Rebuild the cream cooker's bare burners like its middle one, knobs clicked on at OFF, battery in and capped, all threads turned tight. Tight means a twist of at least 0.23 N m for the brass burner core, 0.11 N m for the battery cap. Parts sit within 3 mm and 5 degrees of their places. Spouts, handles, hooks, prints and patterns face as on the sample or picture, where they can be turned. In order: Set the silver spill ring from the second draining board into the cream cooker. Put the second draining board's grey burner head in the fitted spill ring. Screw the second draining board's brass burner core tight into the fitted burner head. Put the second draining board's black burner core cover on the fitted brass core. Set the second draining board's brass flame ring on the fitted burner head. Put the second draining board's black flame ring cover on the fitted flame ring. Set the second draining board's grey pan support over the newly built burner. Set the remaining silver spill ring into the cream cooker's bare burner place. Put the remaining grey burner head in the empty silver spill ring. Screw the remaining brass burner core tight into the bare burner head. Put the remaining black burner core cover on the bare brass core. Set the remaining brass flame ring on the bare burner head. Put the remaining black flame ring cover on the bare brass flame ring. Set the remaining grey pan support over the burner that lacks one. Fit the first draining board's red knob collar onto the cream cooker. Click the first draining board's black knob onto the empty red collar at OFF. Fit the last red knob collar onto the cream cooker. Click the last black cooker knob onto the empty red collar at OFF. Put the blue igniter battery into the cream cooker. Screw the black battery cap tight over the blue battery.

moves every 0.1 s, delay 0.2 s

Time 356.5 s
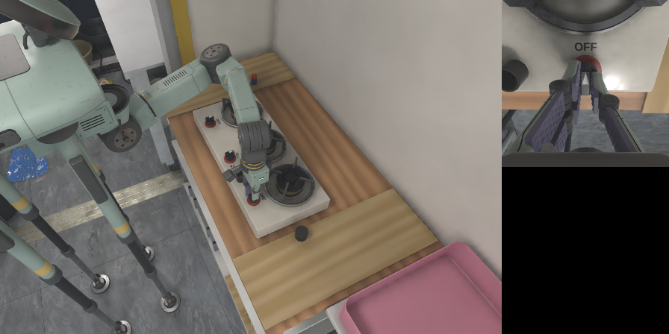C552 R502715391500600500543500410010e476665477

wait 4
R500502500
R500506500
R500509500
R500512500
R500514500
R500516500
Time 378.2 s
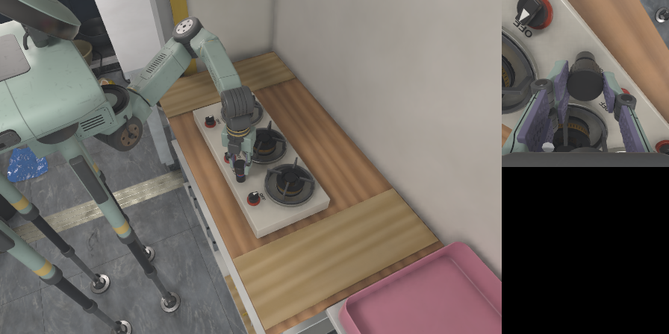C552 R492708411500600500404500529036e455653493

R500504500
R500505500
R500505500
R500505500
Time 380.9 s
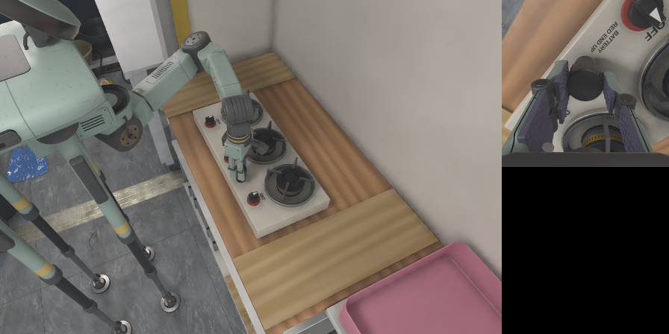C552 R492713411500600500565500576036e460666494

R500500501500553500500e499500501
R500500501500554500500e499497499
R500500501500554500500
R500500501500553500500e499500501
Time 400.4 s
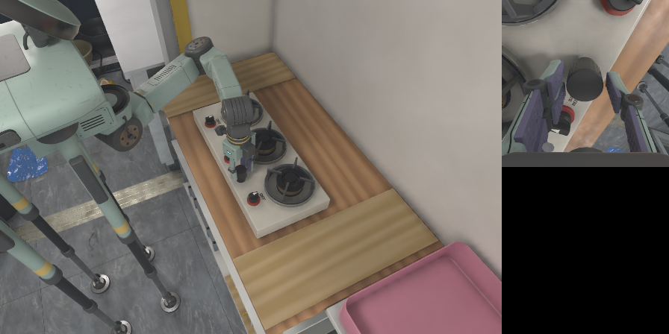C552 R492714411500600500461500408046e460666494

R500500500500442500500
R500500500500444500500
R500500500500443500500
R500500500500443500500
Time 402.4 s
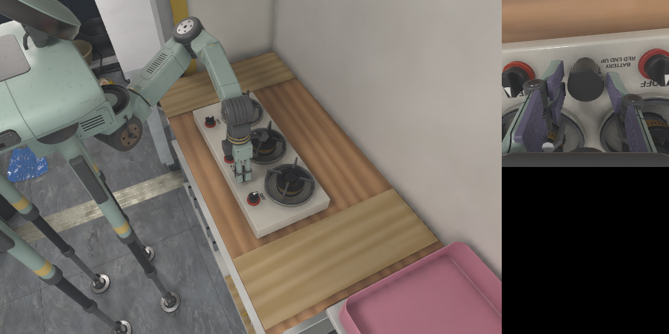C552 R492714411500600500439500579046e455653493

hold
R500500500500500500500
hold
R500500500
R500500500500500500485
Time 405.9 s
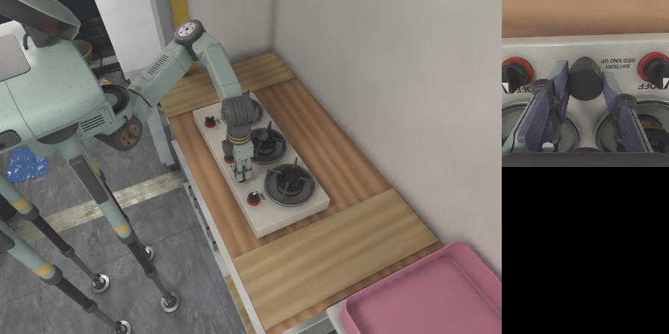C552 R492714411500600500461500592039e456656494

R501500500500501500500
hold
hold
hold
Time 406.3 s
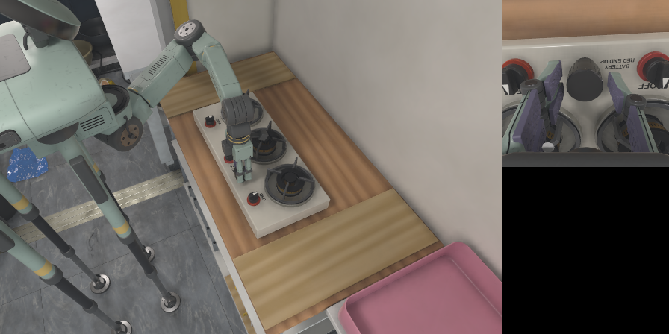C552 R492714411500600500462500593050e456656494

R499489499500500500540
R498476499500500500540
R493462497500500500540
R486453494500500500540
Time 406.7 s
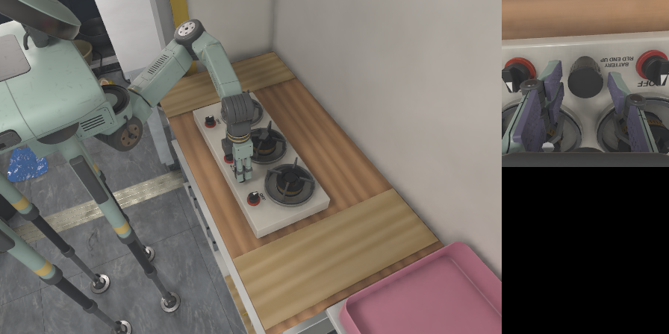C552 R492709411500600500462500593053e456654493

R482450491500500500540
R480451490e495478491
R482462491
R486474493
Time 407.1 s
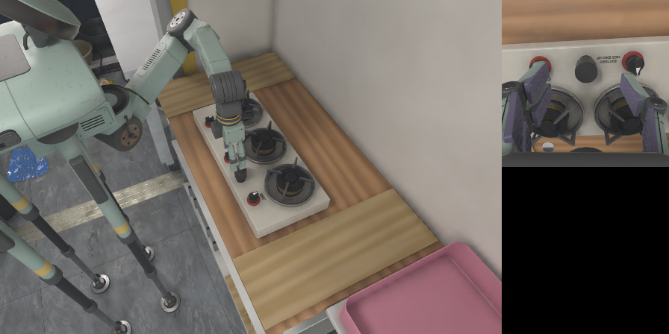C552 R485688407500600500463500593086e453644490

R491487496
hold
hold
hold
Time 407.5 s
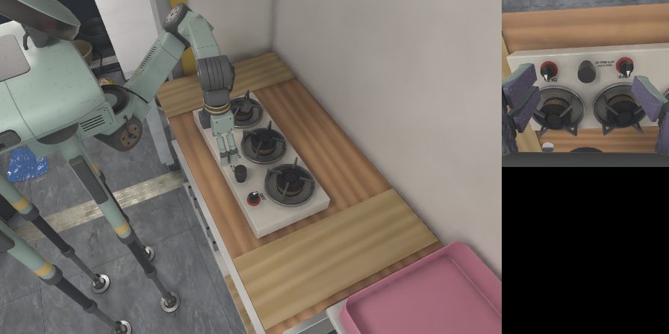C552 R481681405500600500463500593100e452640489

hold
hold
hold
hold
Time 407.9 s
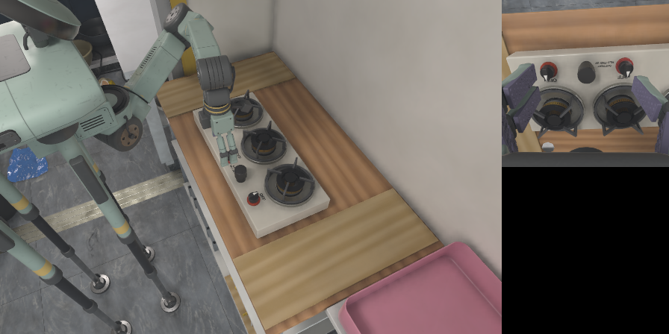C552 R481681405500600500463500593100e452640489

hold
hold
hold
hold
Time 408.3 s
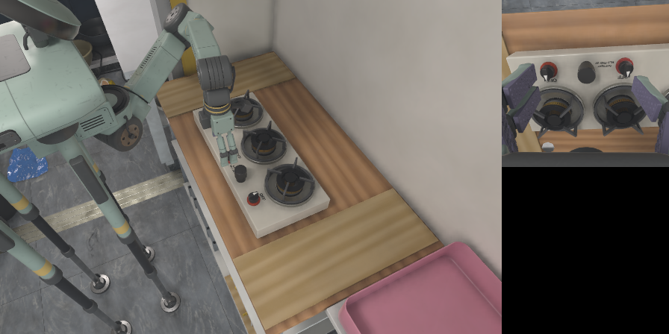C552 R481681405500600500463500593100e452640489

done
